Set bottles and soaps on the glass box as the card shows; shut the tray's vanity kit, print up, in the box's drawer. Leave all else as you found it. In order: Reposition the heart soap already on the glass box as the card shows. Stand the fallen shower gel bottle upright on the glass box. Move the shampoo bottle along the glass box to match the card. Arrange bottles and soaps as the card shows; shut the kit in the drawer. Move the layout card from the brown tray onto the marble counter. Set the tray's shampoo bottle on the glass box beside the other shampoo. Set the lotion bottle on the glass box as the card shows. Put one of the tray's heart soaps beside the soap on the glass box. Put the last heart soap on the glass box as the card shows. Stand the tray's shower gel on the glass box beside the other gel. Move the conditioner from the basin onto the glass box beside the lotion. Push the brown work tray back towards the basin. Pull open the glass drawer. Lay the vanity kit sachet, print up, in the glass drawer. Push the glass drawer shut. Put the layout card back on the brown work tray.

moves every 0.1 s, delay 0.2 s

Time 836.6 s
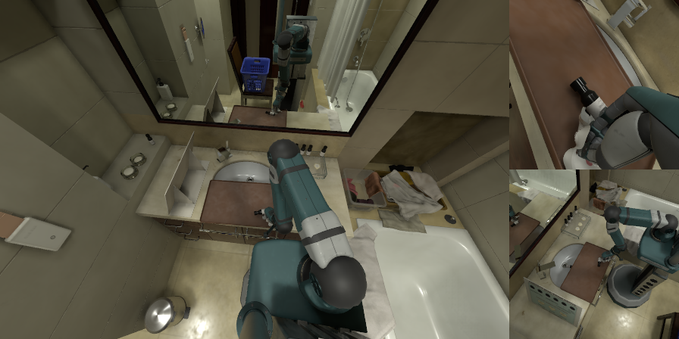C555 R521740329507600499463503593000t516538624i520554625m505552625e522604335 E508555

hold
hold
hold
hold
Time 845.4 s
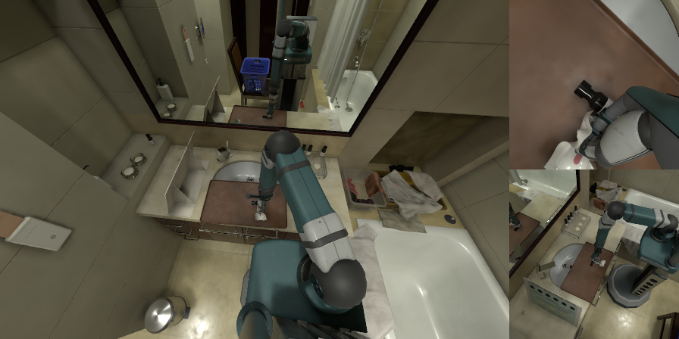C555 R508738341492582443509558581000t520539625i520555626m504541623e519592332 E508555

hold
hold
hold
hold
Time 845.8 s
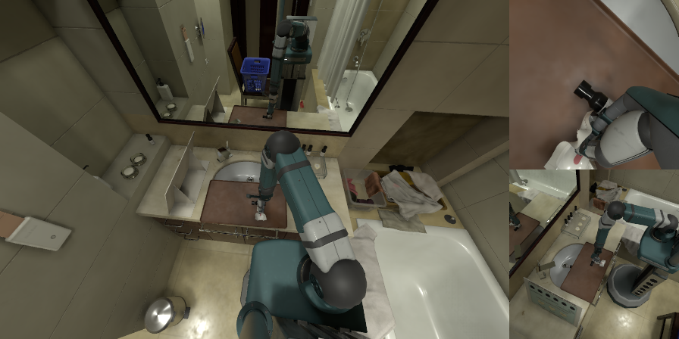C555 R508738341492581443510558581000t520539625i520555626m504541623e519592332 E508555

hold
hold
Rt498527488i499481492m500499498
R501505501495500498500t500537481i499474487m501495496
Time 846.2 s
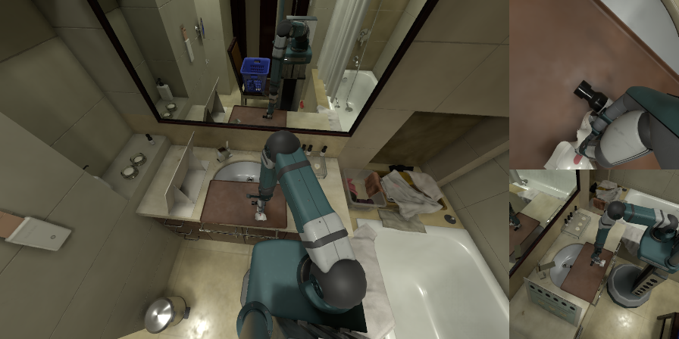C555 R508738341492581443510558581000t520539625i520555626m504541623e519592332 E508555

R501505501492500497500t500538479i497473486
R500504501490500497500i494474487
R500505502490499496500i496473486
R500505502490498496500m501496496
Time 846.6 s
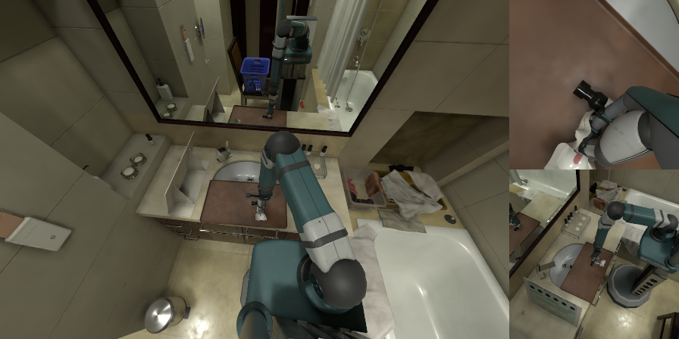C555 R508738341493578438511562578000t521539625i522555626m505539622e518593332 E508555

R502505502489498497500
R503506502489498497500t500538479
R504506503489497497500
R504506503489497497500
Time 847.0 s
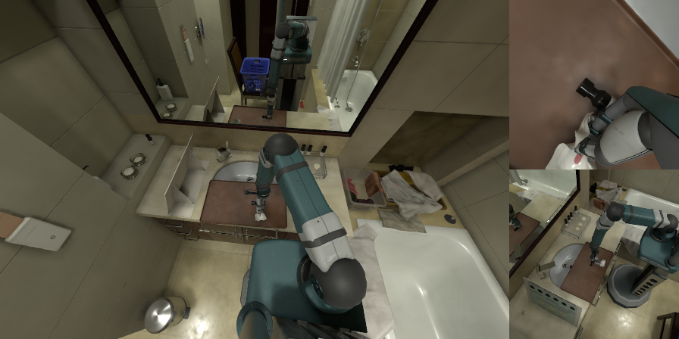C555 R507737341496571430514570570000t521539625i522555626m505539622e517596332 E508555

R505506503488497497500
R505507503490497498500
R506508502
hold
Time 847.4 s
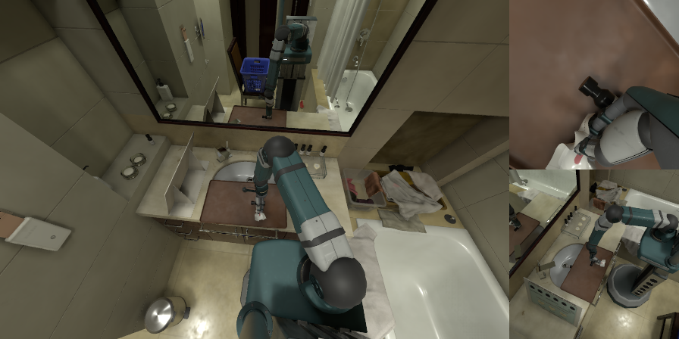C555 R506737341499563423516576562000t521539625i522554626m505539622e516599333 E508555

hold
R509506505
hold
hold
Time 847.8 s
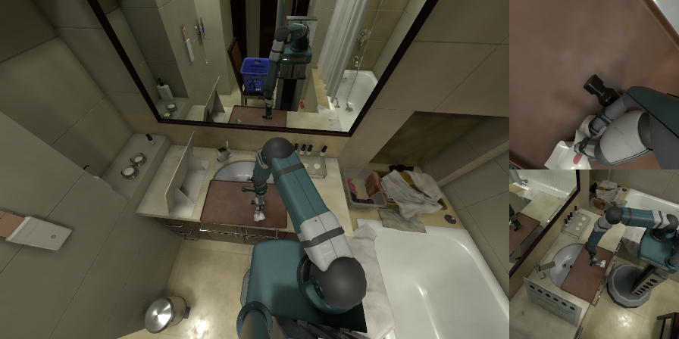C555 R506737340500563422516577562000t522539625i522555626m505539621e516599333 E508555

hold
R509508504
R509509503
R509510502
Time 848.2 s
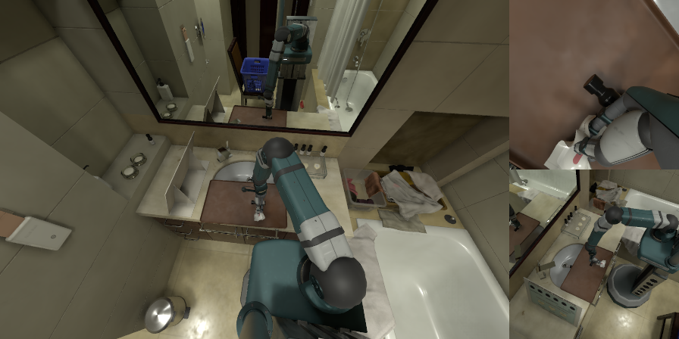C555 R506737340500562422515577562000t522539625i522555626m505538621e516599333 E508555

R509511501
R510510501495498500500
R510509502
R511509502
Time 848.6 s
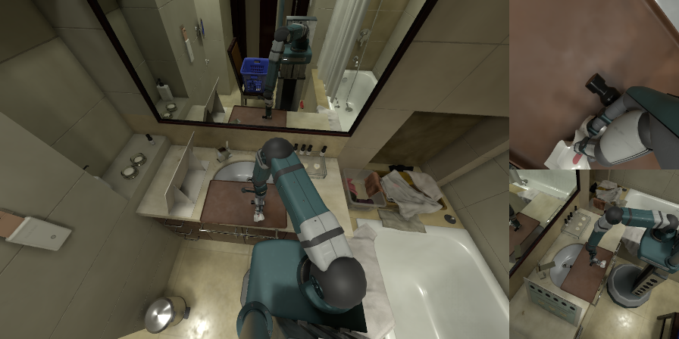C555 R506738339500563423515576563000t522539625i522555626m505538621e516600333 E508555

R511510502
R511510501
R511510501494498499500
R512511501
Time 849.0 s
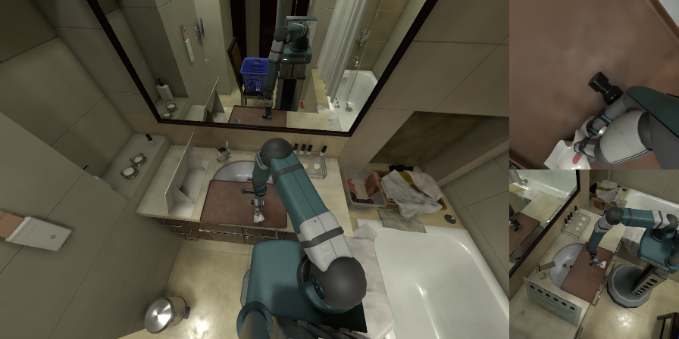C555 R505738339501564423515576563000t522539625i522554626m505538621e515600333 E508555

R512511500
R512511500
hold
R512511502
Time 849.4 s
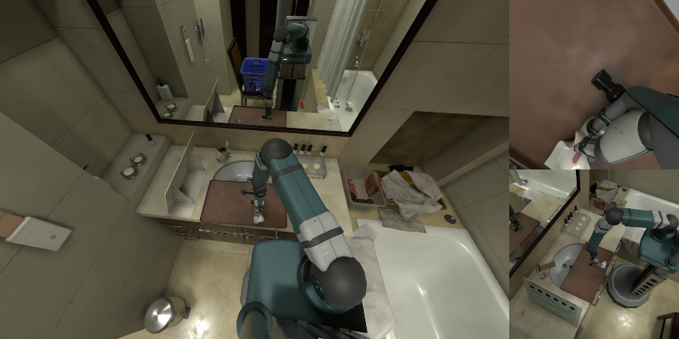C555 R505739338501564423514576563000t523539625i522554626m505538621e515600333 E508555

R512512502
hold
hold
hold
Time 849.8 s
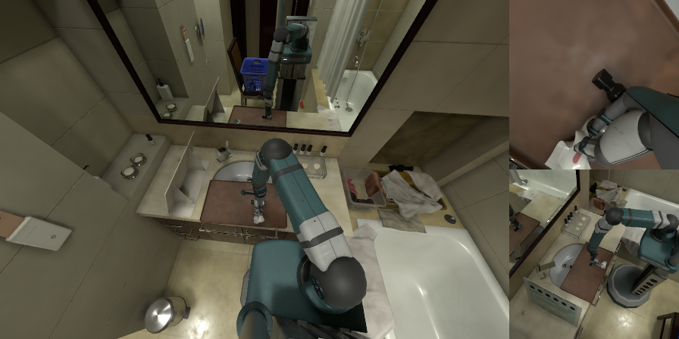C555 R505739338501564423514576564000t522539625i522554626m505538621e515600333 E508555

hold
hold
hold
hold
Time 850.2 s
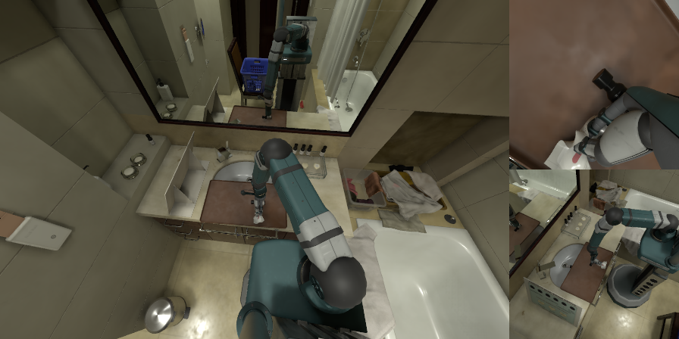C555 R505739338501564423514576564000t522539625i522554626m505538621e515600333 E508555

hold
hold
hold
hold
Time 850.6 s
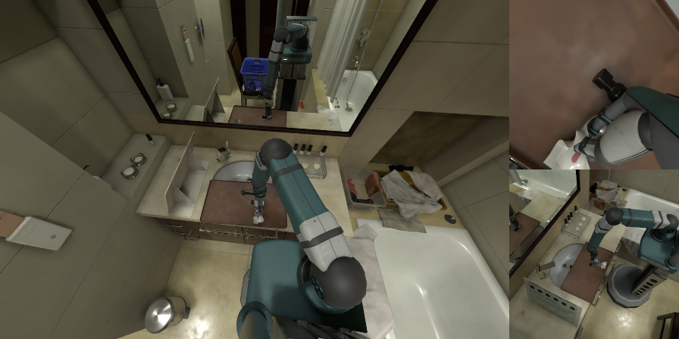C555 R505739338501564423514576564000t522539625i522554626m505537620e515600333 E508555

hold
hold
R512509502t498536481i497475487m500501500
R512507502t497531485i497479490m499504502
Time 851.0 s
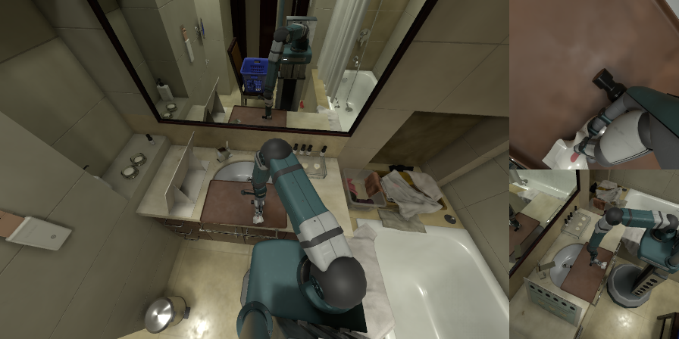C555 R505739338501564423514576563000t522539625i522554626m506535619e515600333 E508555

R511505502t497528487i498481491m499505503
R511503502t496525490i498483493m499506504
R511502503t496523490i499484493
R510500503t497522491i501484494m499505503
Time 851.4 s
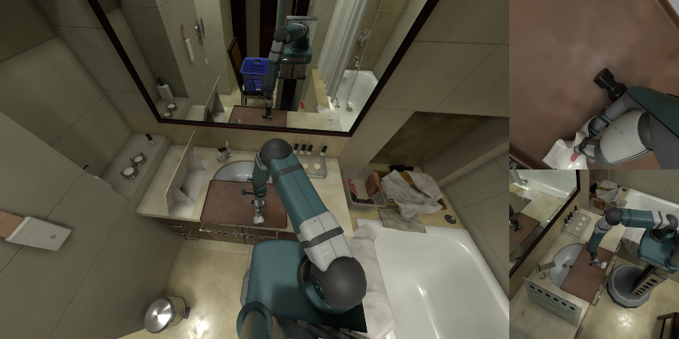C555 R506739337502562422514577562000t521539625i518554626m505536619e516600332 E508555

R508499503t497521492i502485494
R506497503t496520492
R504494501t496519493i500485494m499505503
R502492501500499500500
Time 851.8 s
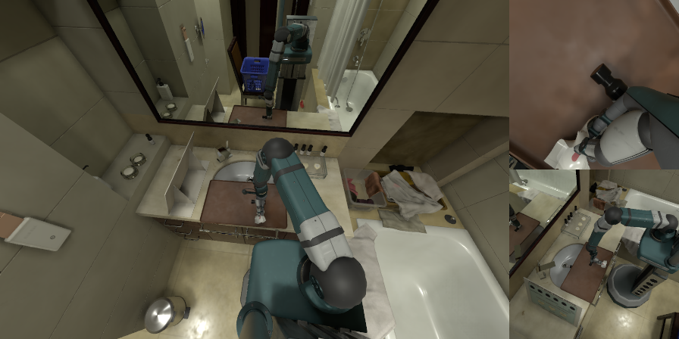C555 R508738337502560420514579560000t522539625i522555626m505539621e517600332 E508555

R502491501503497502500t496518493i497485494
R503490501507496504500t496518493m500501501
R504490500509495505500
R504490500510494505500
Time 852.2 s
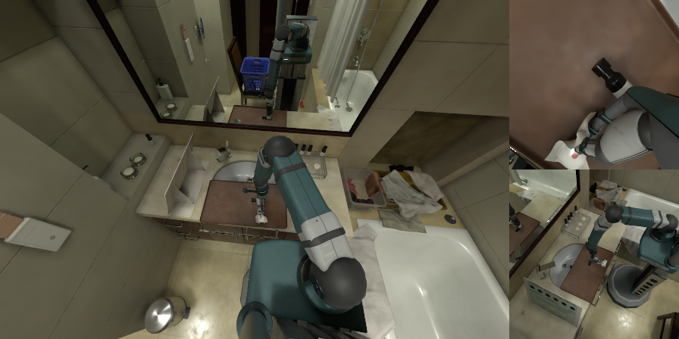C555 R509734338503563422511577562000t521540625i522556627m504541622e518595331 E508555

R504491499511493505500
R504492499511493505500
R504493499511493504500
R503494500512493504500t496517493
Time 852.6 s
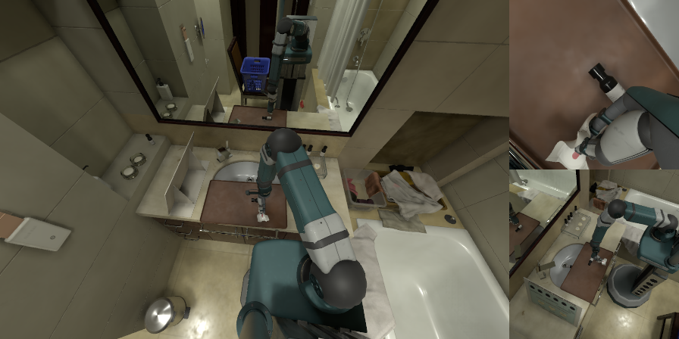C555 R511730338505575434498566575000t521540625i521556627m505541622e520586329 E508555

R503495500512493504500
R504497499512493503500
R504498499512493503500
R504498499512494503500
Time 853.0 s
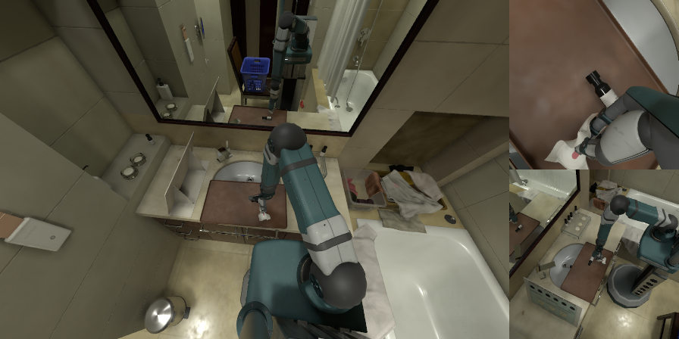C555 R512728338506585447487553584000t521540625i521556627m505541622e521582328 E508555

R503499499512494503500
R503499499512493502500
R504500499513493502500
R504500499512494502500
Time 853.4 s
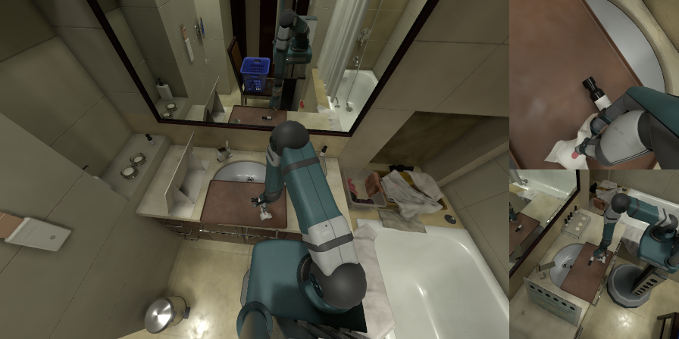C555 R514728339507594466476535591000t521540625i521556627m505541622e522581328 E508555

R502500499508496501500
hold
hold
hold
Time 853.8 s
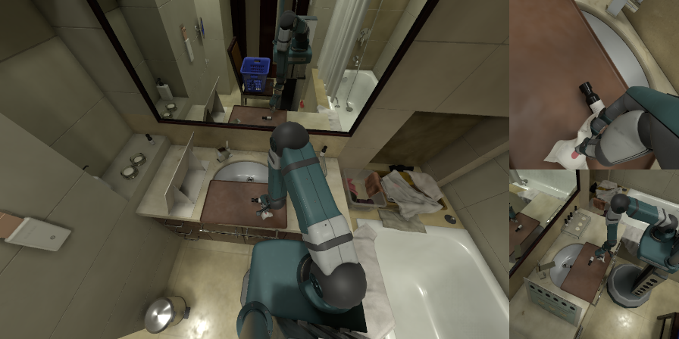C555 R514728339507597478470523592000t521540625i521556627m505541622e522582328 E508555

hold
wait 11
R497494501500499500500
R492490502501498500500
R481491505502495501500
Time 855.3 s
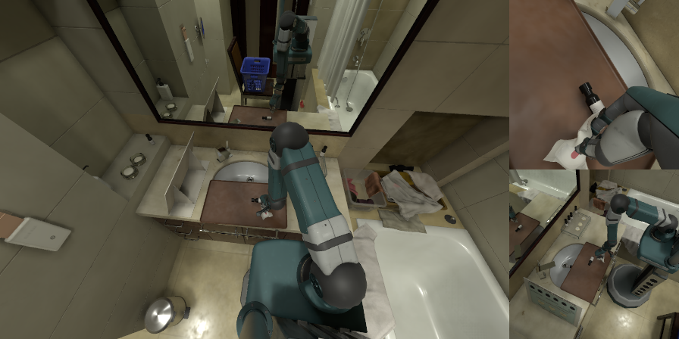C555 R514727339507597478469523592000t521540625i521556627m505541622e522581328 E508555

R470496508503493501500
R459500512504491502500
R452502513504490502500
R448502514505489503500
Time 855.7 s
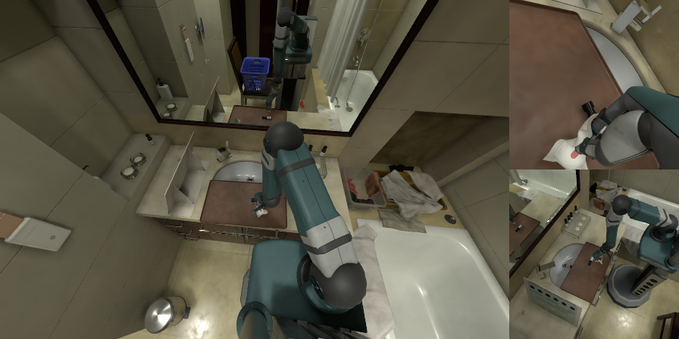C555 R503725343508598483460519590000t521540625i521556627m505541622e515580325 E508555

R447502514505490503500
R447503513505491503500
R448503513505492504500
R451502512505493504500
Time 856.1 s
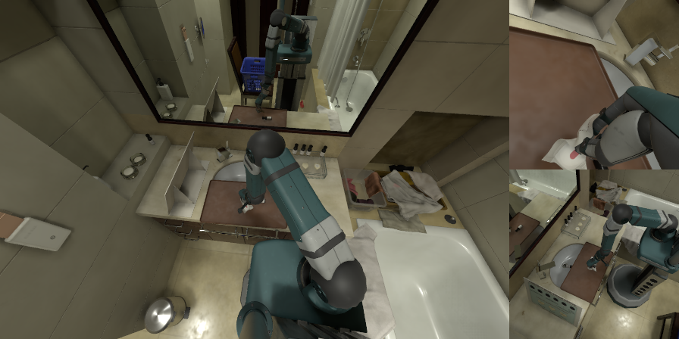C555 R481726349506599490447511584000t521540625i521556627m505541622e504584321 E508555

R456503511504493503500
R465505509503495502500
R475509506502497502500
R484512503502498502500
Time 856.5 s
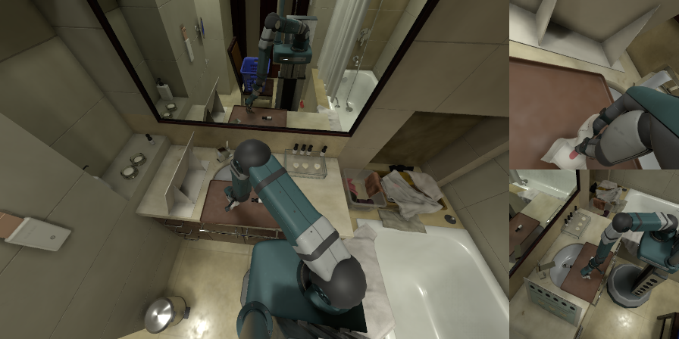C555 R463728355503600496439505579000t521540625i521556627m505541622e496589318 E508555

R490515501
R495517500
R498518500
R500517500
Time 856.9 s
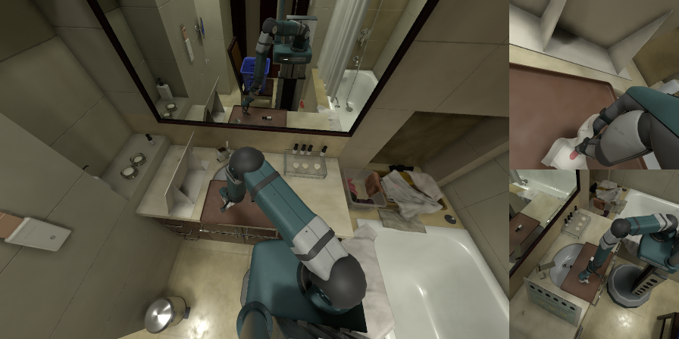C555 R458735356501600498437503578000t521540624i521556627m505541622e494596318 E508555

R501515499
R501509499
hold
hold
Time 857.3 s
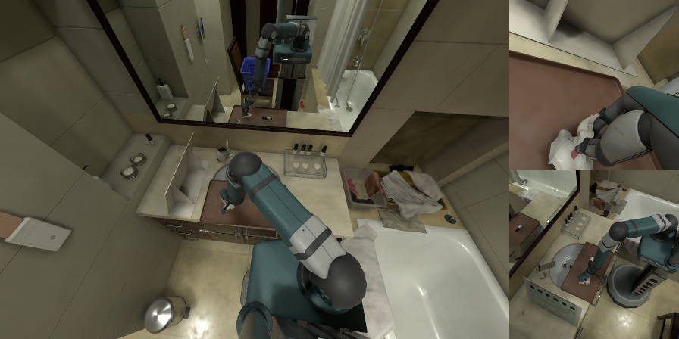C555 R457739356501600498437502578000t521540624i521557627m505541622e493601319 E508555

Ri499484494
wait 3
Rt496515494i499485494m500502501
Rt496506497i499493497m500509503
Rt495491500i499507499m500517503
Rt494481501i499515499m500528504
Rt494478501i500517499m500524502
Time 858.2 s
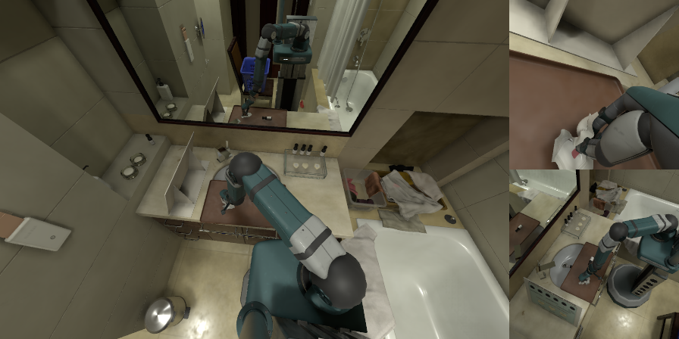C555 R457739356501600498437502578000t520540623i521558626m505547623e493601319 E508555

Rt495480500i500515499m500517500
Rt496482500i500512499
Rt497487499i500506499m500503500
Ri500502500
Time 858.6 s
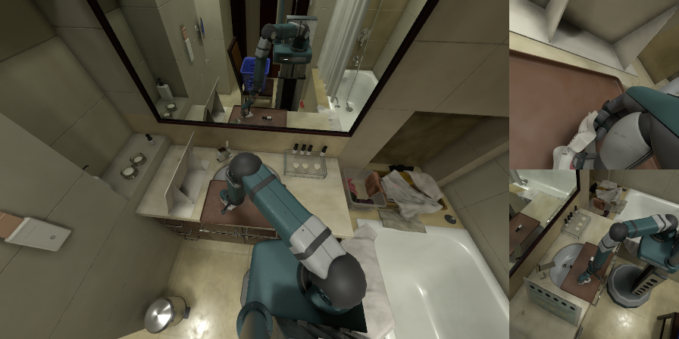C555 R458740356501600498437502578040t515519624i521576625m504573625e493601319 E508555

Rt499501500i500502500m500501500
Rt501512500i500496501m500499500
Rt502520499i500492500m500497500
Rt503521497i500490499m500496499
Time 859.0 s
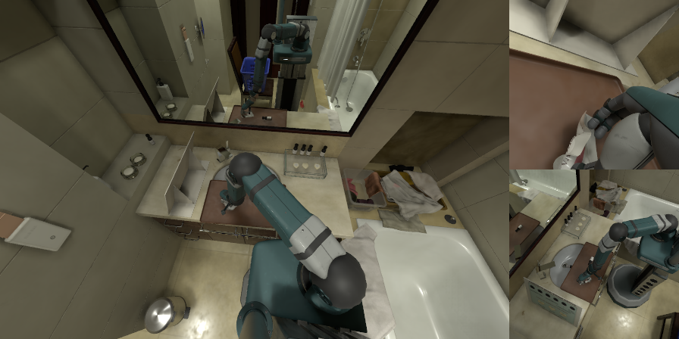C555 R458740356501600498437502578043t514517624i521577625m504573625e493601319 E508555

R500500500t502515497
R499494500t500492502i500501501m500503501
R499487500t499485503
R500483500
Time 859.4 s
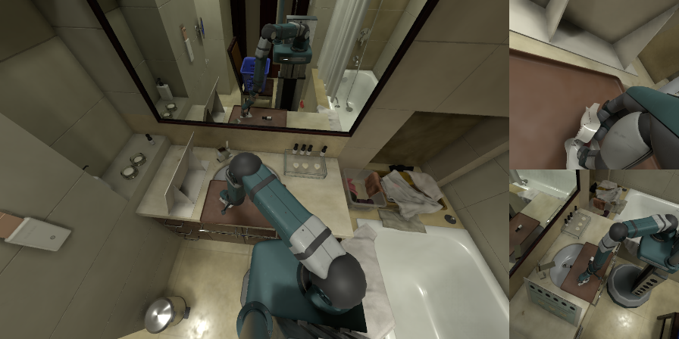C555 R458738355501600498437502578026t515530623i521570625m504571625e493600319 E508555

R501489500t500495500
hold
hold
R501490500501500501500
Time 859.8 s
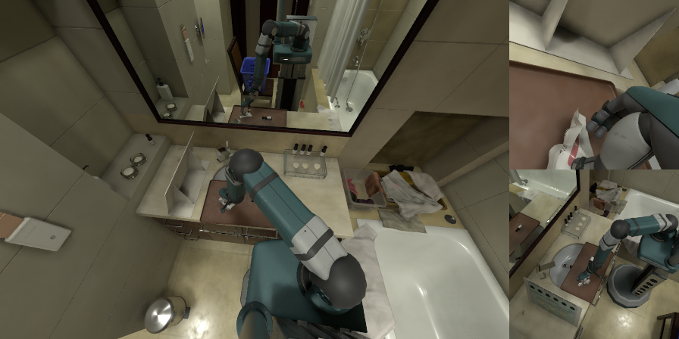C555 R458734356501600498437502578037t515520624i521572626m504573625e493596318 E508555

R502481499502500501500
R501477499
R500480500
R500488500500500500500
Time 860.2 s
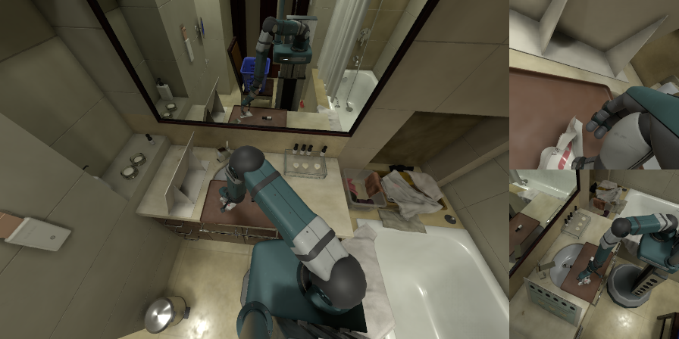C555 R458728356500600500437500578037t515521624i521573626m504573625e494591317 E508555

hold
hold
hold
hold
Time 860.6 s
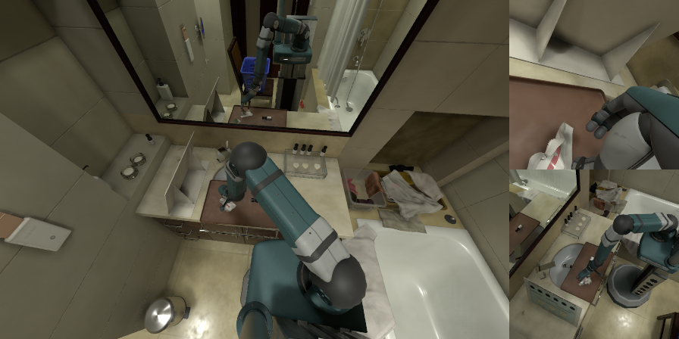C555 R458725356500600500437500578037t515521624i521573626m504573625e495588316 E508555

hold
hold
hold
hold
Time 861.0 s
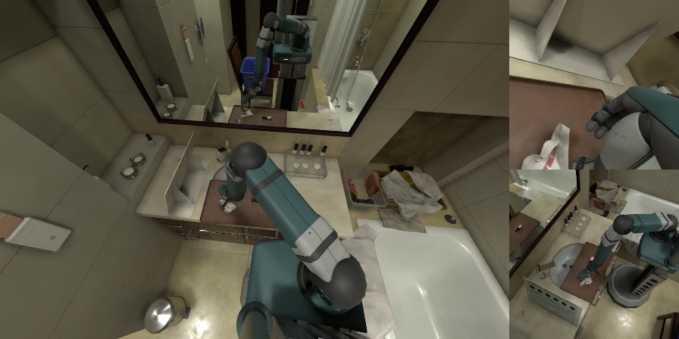C555 R458725356500600500437500578037t515521624i521573626m504573625e495588316 E508555

Rt500499500i500502500m500499500
Rt500492502i499510502m500490494
Rt500482502i497520501m500478479
Rt500473500i495528499m501473461
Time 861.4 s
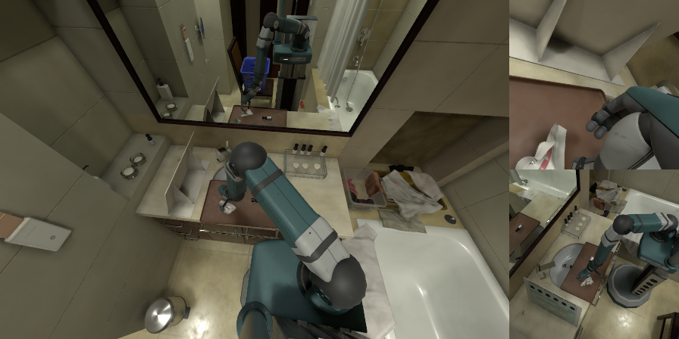C555 R458725356500600500437500578041t515517625i521578627m504567622e495588316 E508555

Rt501478498i495521497m502481457
Rt501483497
Ri498506498m501498489
Rt500495499i500503499m500500496
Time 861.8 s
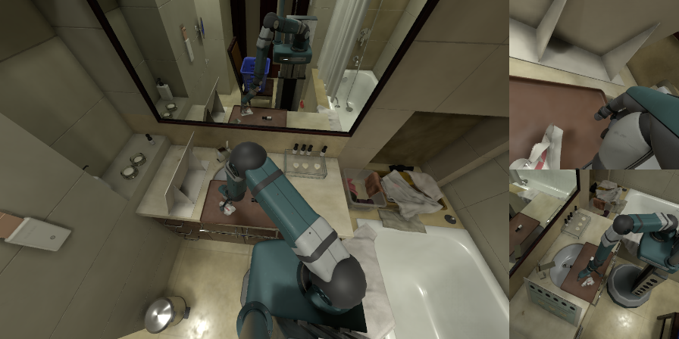C555 R458725356500600500437500578065t515492624i516603625m506544579e495588316 E508555

Rm500500498
R503499500500501501500t499509501i500486501
R510497500500504503500t500513502i500483502
R520494501500509506500t500514501i500485501
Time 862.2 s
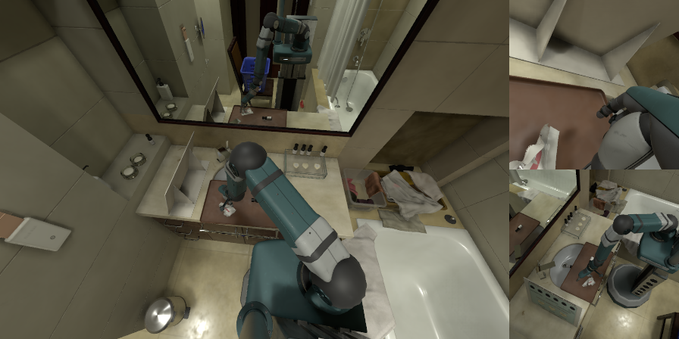C555 R458725356500600500437500578069t515489623i515602624m506543575e495588316 E508555

R531491501500514509500t500510500i500488500
R540489501500518511500i500489500
R545488501501521513500t500503498i500488500
R548488501501523514500t500510500i500490500
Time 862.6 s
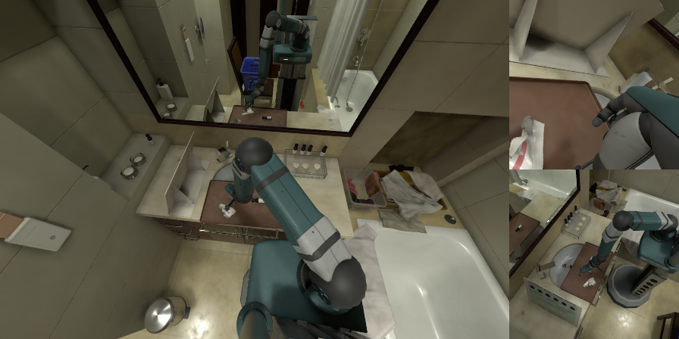C555 R470721356488599501454493588044t515504625i515583625m506543575e501584319 E508555

R549488501501523515500t500512500i500495500
R548488501502522514500t500512500i500497500
R545489501502521514500t500510500
R539491501502518512500t500501500i500494499m500500499
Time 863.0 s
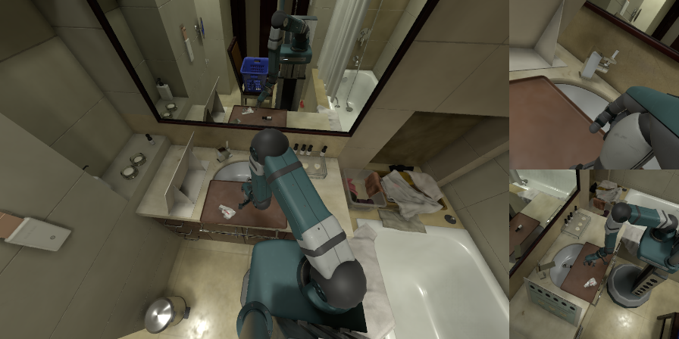C555 R488716356469594510487485598029t515515624i515574626m506543575e512583325 E508555

R529494501502513509500t501500500i500499500m500500499
R519497500501508505500t500502500i500496500
R510499500500504502500t501510499i501493499m500500498
Rt500502500i500499500m500500501
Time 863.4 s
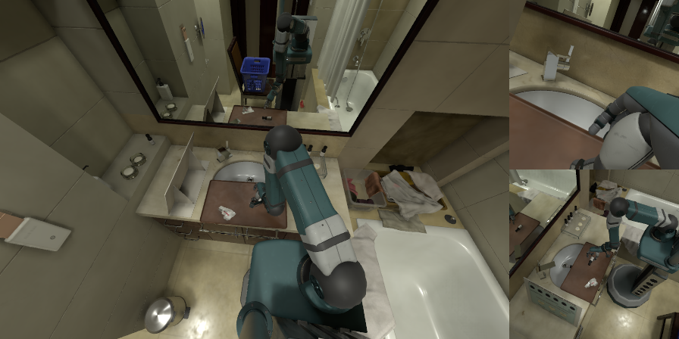C555 R501713357459589520510483598023t515519624i516571625m506543574e519584328 E508555

Rt500501500i500503500
Rt499497500
Ri499503500
R500502500
